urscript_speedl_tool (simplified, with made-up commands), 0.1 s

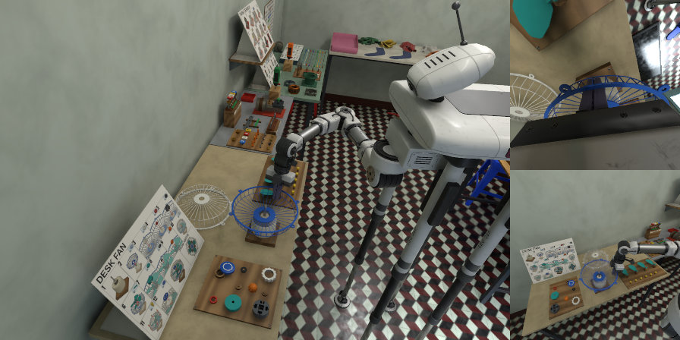R 137 922 1031, -9 98 -17, 88 0 -47, 1. Base. Camera 1044, 3 61 79, 100 -5 0

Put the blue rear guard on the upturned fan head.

speedl(in_tool([0.009, -0.001, 0.043, 0.00, 0.00, 0.00]), a=5)
rq_move(255)
set_base([0.000, 0.000, 0.00])
